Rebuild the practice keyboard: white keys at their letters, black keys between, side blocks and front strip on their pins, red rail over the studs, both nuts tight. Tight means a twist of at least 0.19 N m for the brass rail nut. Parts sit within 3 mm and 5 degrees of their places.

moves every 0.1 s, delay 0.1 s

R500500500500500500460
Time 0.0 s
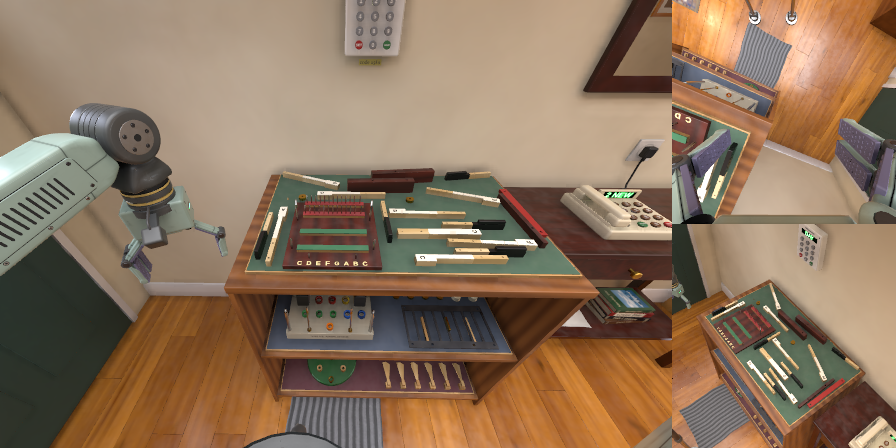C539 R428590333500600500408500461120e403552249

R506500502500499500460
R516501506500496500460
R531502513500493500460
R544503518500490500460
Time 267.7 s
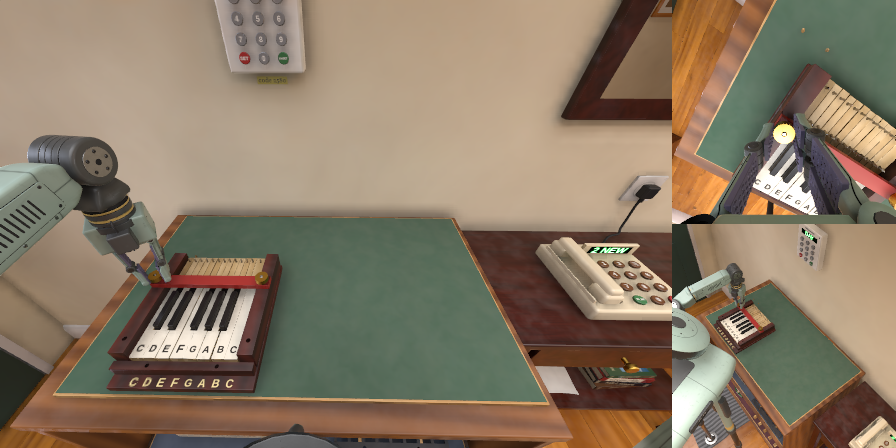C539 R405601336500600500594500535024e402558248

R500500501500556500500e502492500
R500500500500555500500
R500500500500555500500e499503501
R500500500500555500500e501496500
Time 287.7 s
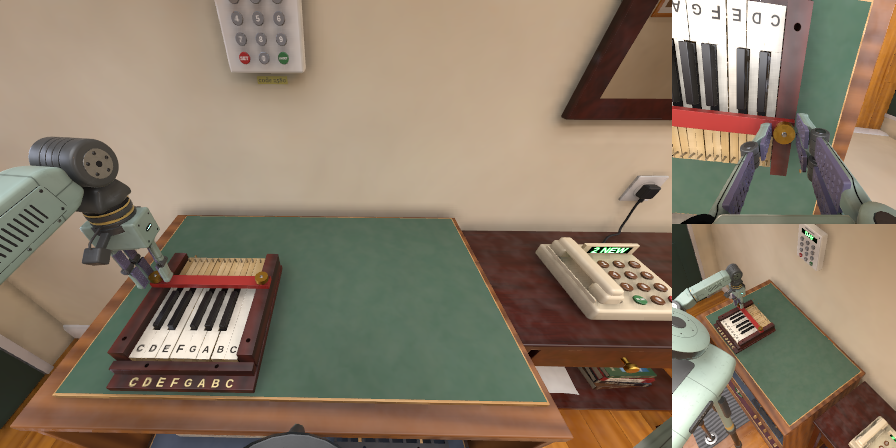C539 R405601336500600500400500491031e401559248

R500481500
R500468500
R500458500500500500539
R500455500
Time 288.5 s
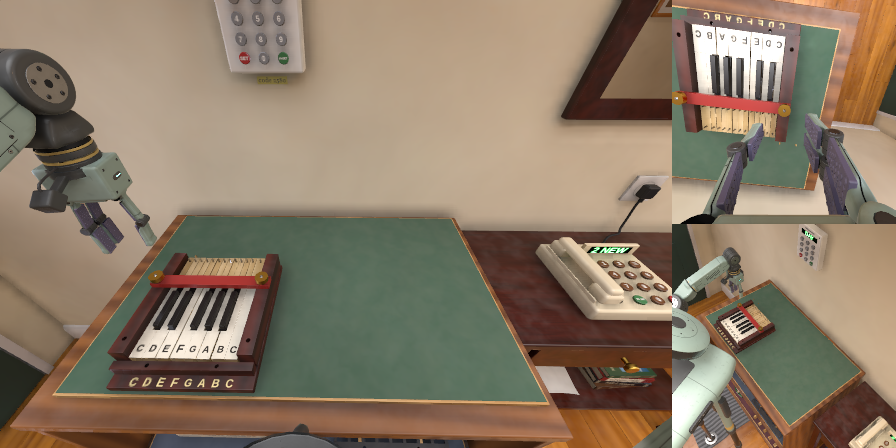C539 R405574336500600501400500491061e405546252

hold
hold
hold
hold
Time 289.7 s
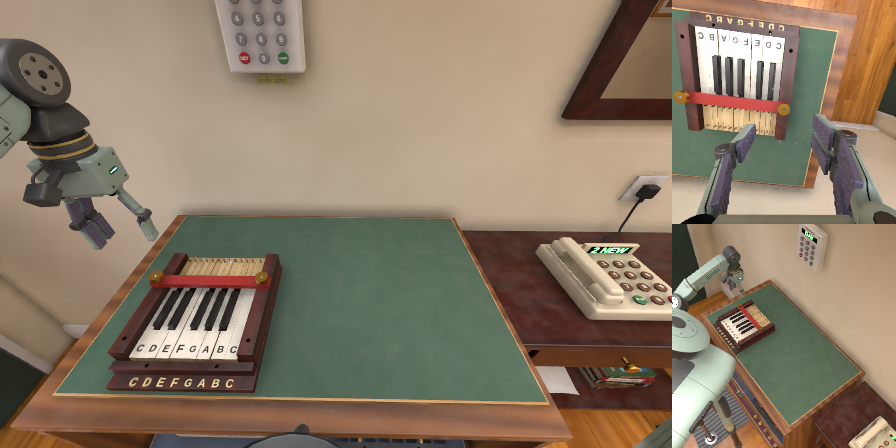C539 R405573336500600500400500491070e406546252

done
